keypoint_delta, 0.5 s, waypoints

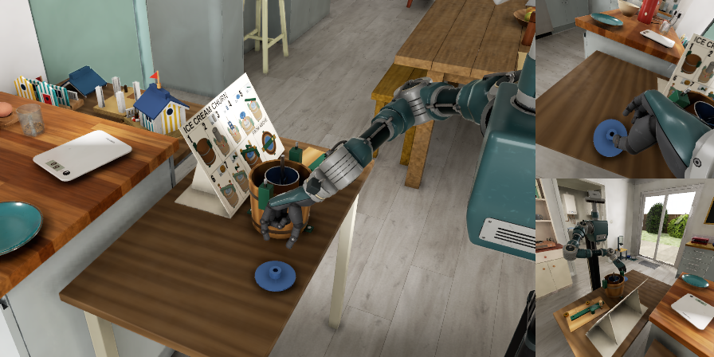R 36 774 889, -15 94 -31, -88 1 47, 26, tips 15 19 124, 15 75 125, 6 44 74, -10 40 66, -22 39 59. Base. Camera 890, 1 56 83, 100 -2 0

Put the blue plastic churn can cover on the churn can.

R497572497494497496500496489t500500500i500500500m500500500r501500500l500500500 B500500500
